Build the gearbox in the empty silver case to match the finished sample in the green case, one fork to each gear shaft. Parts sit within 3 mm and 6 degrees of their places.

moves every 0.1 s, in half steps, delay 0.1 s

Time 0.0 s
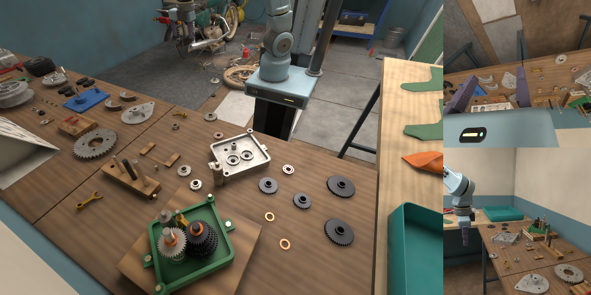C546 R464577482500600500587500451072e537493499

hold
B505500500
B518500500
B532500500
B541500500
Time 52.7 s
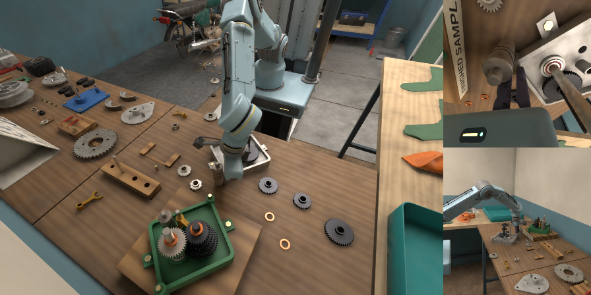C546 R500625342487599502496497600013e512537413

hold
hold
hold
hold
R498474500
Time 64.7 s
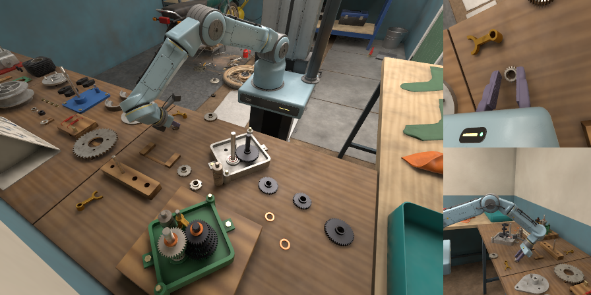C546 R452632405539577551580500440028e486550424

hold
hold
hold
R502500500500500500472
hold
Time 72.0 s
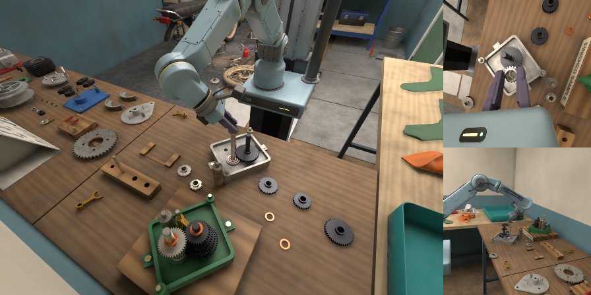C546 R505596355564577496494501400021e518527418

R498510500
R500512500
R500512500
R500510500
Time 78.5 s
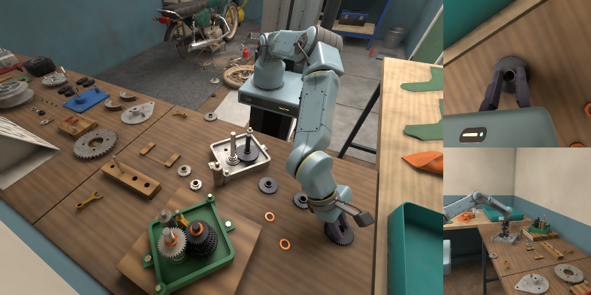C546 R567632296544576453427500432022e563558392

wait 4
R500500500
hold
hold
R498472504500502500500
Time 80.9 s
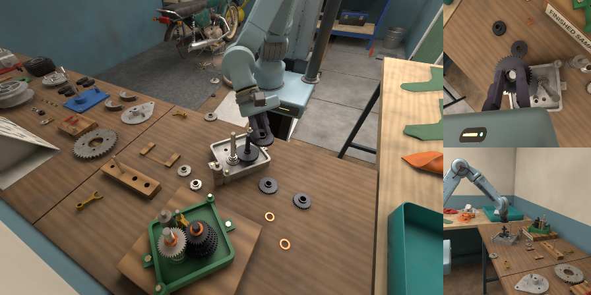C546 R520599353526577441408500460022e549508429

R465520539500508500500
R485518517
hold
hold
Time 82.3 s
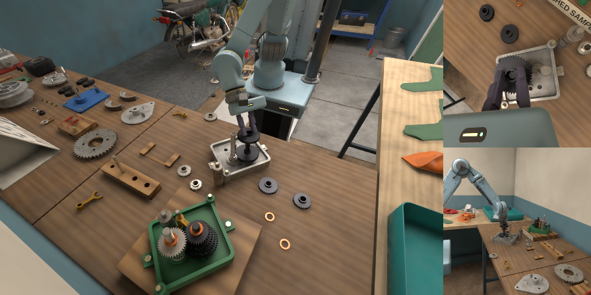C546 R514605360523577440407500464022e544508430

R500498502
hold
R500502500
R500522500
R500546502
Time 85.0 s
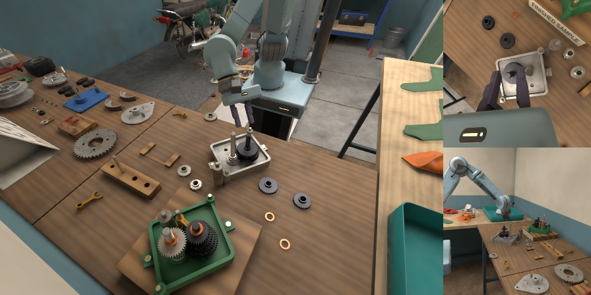C546 R508593357524577440407500463028e544506433

R414516445
R416530447
R420542449
R424554450498498500500
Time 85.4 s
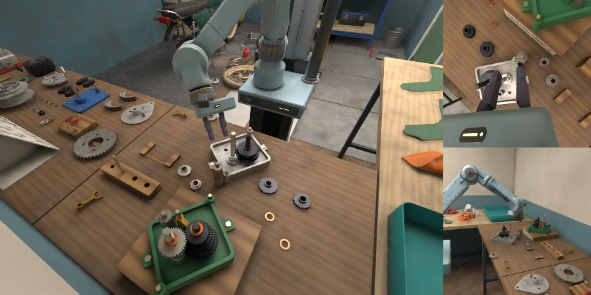C546 R491596346524577441407501463028e534516422

R435566458
R445580466
R461592473
R473596483
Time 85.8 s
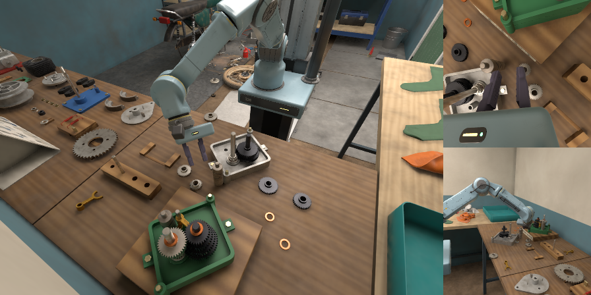C546 R475613336525577441408500462028e521533412

R486580490
R494560496500500502500
R500530500
hold
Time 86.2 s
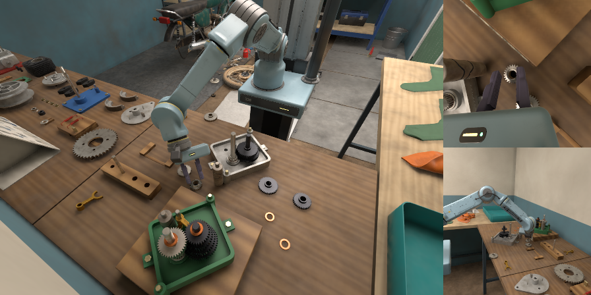C546 R473628334524577441408500462028e515544406

hold
hold
R498506500
R498512500
R498514500
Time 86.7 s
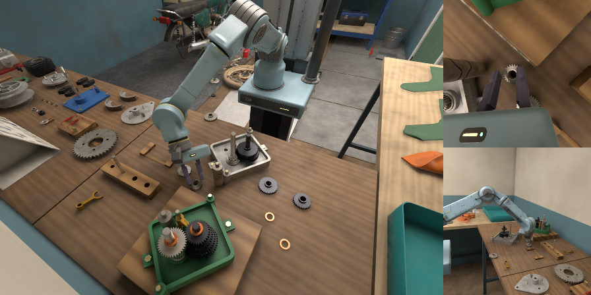C546 R473629335524577441408500462028e515545406

R500512500
R500510500
R500508500
hold
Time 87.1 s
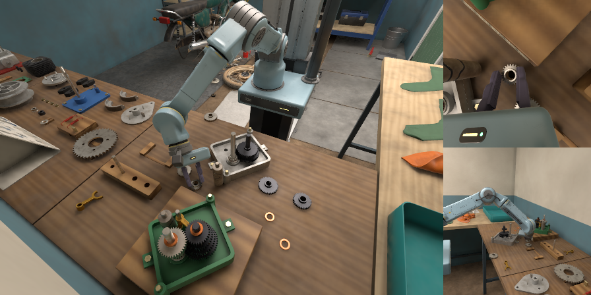C546 R473632335524577441408500462028e514547406

hold
R500500500
hold
R500500500500500500472
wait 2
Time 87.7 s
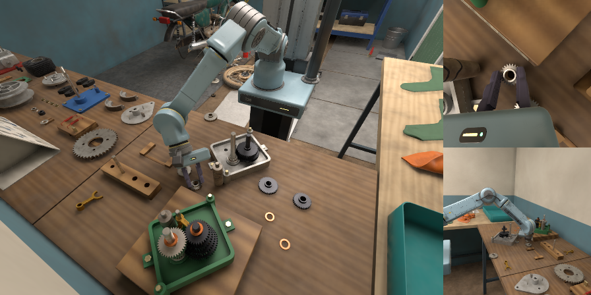C546 R472632335524577441408500462025e514547406

hold
hold
hold
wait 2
R500474500e510488502
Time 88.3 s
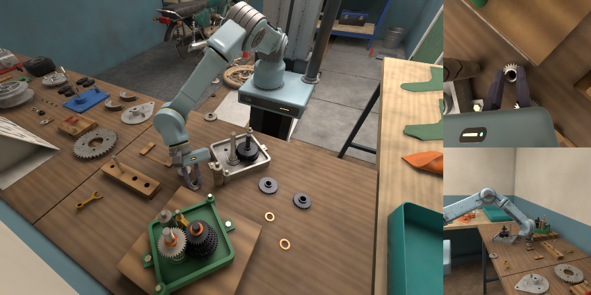C546 R472632335524577441408500462021e514547406

R502448502e518470507
R510422508
R516412511500498500500
R527410517
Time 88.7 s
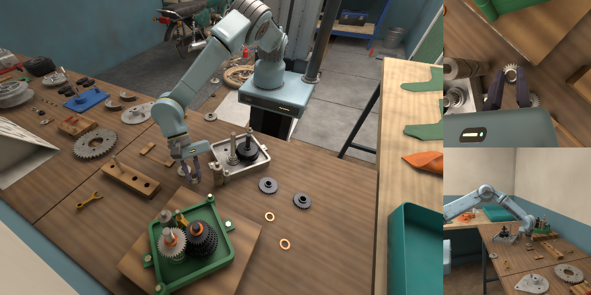C546 R473622335524577441408499462021e518541407

R535414523500496500500
R545422531
R551430538500496500500
R561438544500494500500
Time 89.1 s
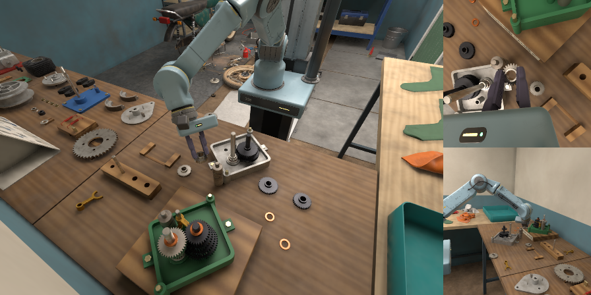C546 R481603340525577441408499460021e525526415

R565450546502494498500
R574466550502492498500
R572484550500492500500
R549510534
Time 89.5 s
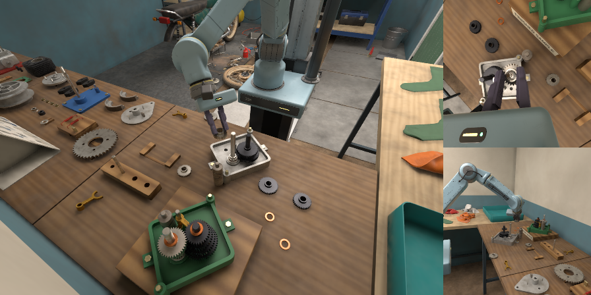C546 R495592350528577442410500456021e535512426

R522530515
R508526504
R502510502
hold
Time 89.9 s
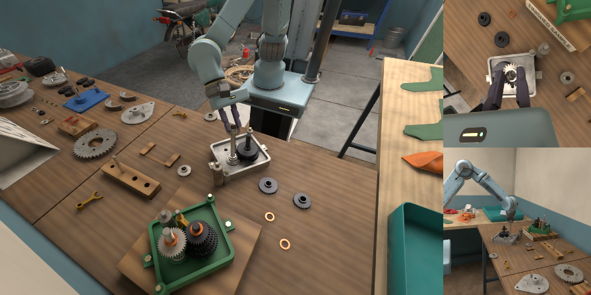C546 R502596355529577443411500454021e537510429

hold
hold
hold
R500508500
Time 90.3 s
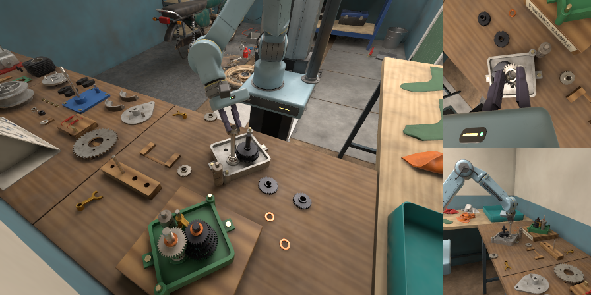C546 R502596355529577443411500454021e537510429

R500514500
R500516500
R500510500
hold
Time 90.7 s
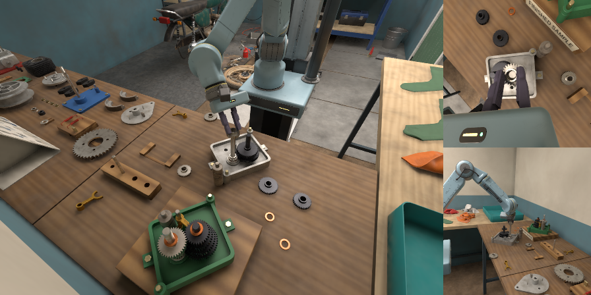C546 R502599355529577443411500454021e537510428

R500502500
hold
hold
R500524500e502512486
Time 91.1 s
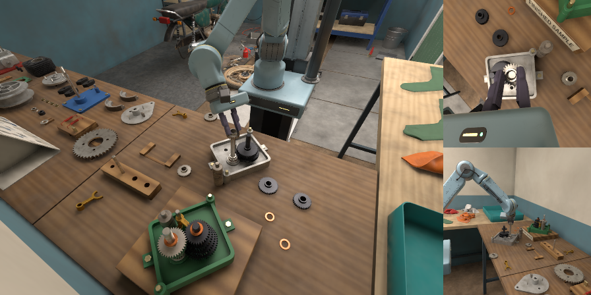C546 R502599355529577443411500454021e537511428

R500548500
R500558500
R500558502
R500558500
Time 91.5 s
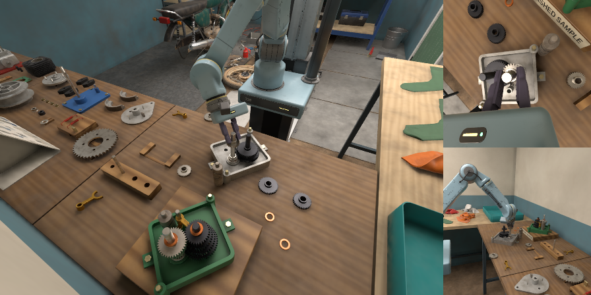C546 R502609355529577443411500454021e535515423

R500554500
R500540500
R500526500
R500514502
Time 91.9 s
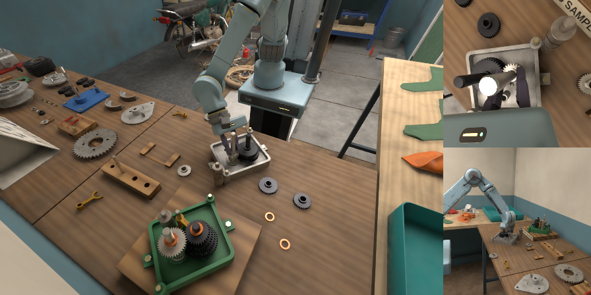C546 R502619355529577443411500454021e532520418

hold
R500500500
hold
hold
R498500500500500500510
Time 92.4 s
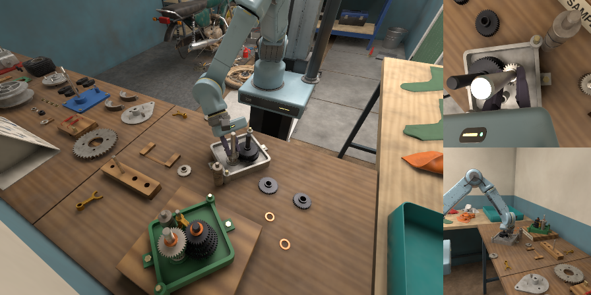C546 R502621355529577443411500454021e532521418

R498500498500500500507
hold
hold
hold
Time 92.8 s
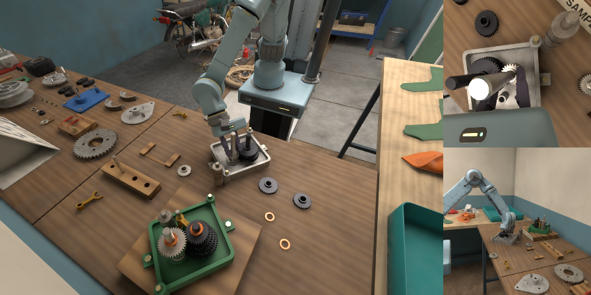C546 R502621355529577443411500454028e532521417

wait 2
R500474500
R500446500
R500422502
R498406500
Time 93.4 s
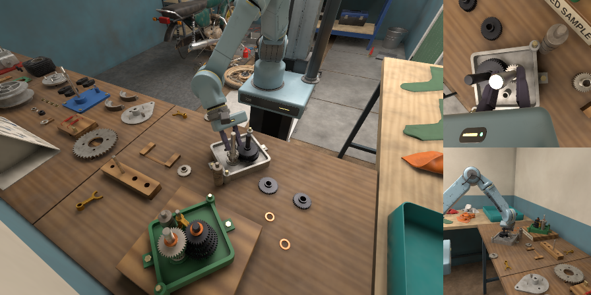C546 R502613355529577443411500454028e533518420

R490402500500502500500
R476414497502506502500
R444448492504518502500
R414482489504528502500
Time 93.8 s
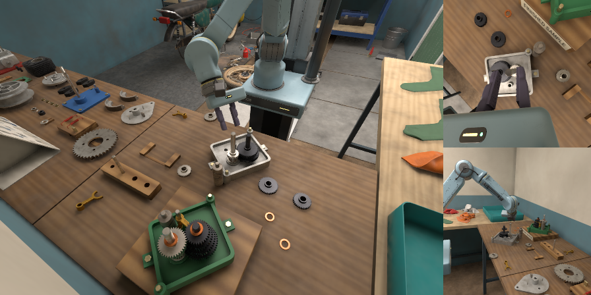C546 R498593355526577442410499457028e537510429

R396504487506534502500
R396512487506534502500e475538461
R398516487504534502500e473544459
R396518487504534500500
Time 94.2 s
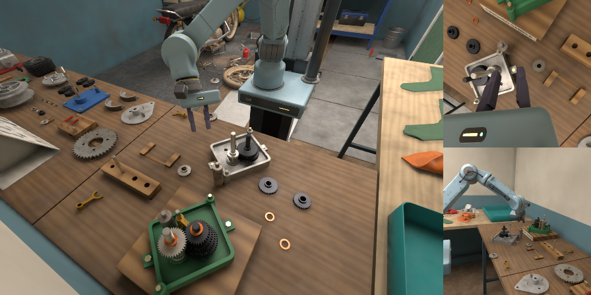C546 R476594352511580441402500481028e532515424

R398518489506532500500
R398520489506532502500
R398520489506534502500
R398518489506534500500
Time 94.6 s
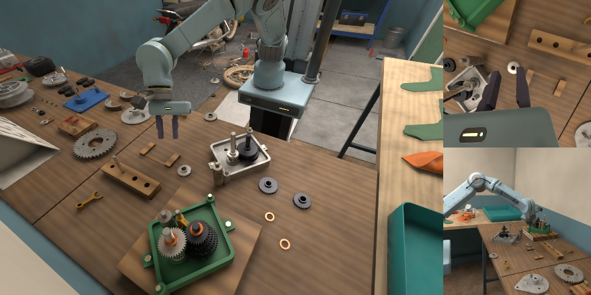C546 R453598350497583444400500506028e524526416

R396518489504534500500
R398518489504532500500
R398520491506534498500
R402524491506532498500
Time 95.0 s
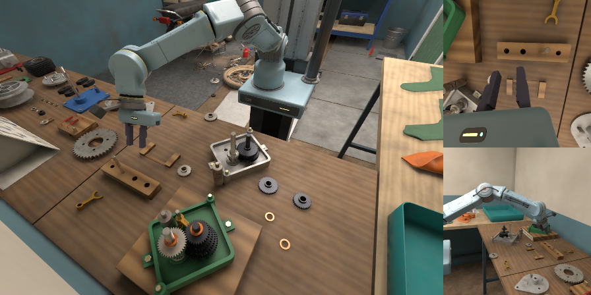C546 R431601348484585450405500531028e513541410

R426526492504524500500
R450526496502516500500
R476516497
hold
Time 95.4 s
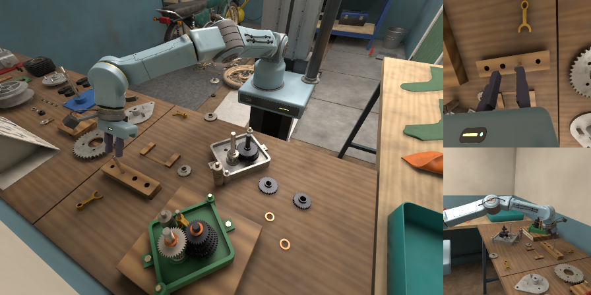C546 R416607347477587456411500546028e500557409

hold
hold
hold
R500524500500500500487
R498546500
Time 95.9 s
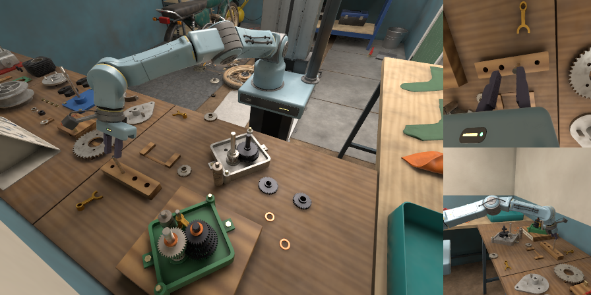C546 R416607346477587456411500546028e499558409

R498538500
R500516500
hold
hold
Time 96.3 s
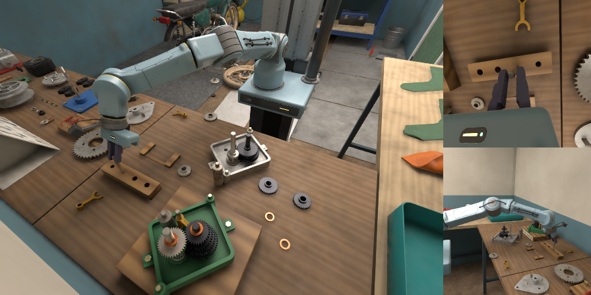C546 R416614347477587456411500546015e499561408

hold
R500500502500500500485
hold
R500500500
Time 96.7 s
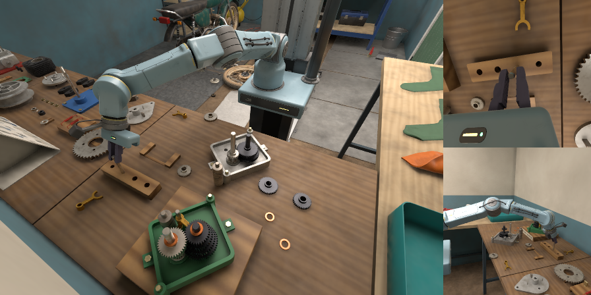C546 R416614347477587456411500546011e499561408

hold
hold
hold
R498474500
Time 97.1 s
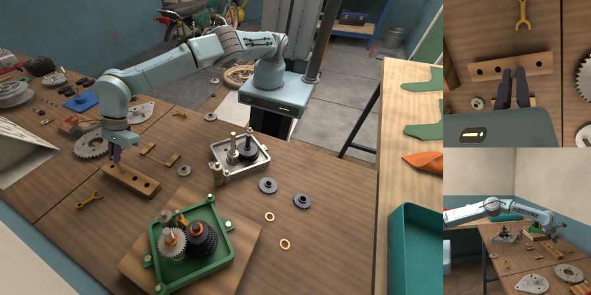C546 R416614346477587456411500546009e499561408

R498444500498502502500
R494418496496504504500
R490414488492506506500
R481446475484510511500
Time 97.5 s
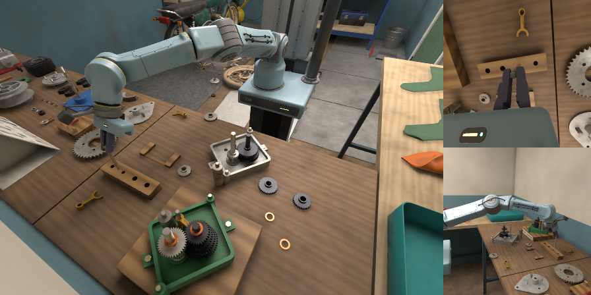C546 R415601346475586455412499548009e499557410

R473486465476514515500
R471524459473516517500
R471542461475516519500e513530478
R471550461475516521500e509540476
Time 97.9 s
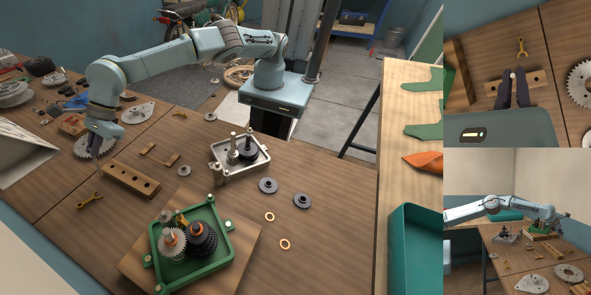C546 R409600338461573444418499557009e499557409

R469552463477516519500
R475544473481514517500
R483532481486510512500
R492516488492506506500
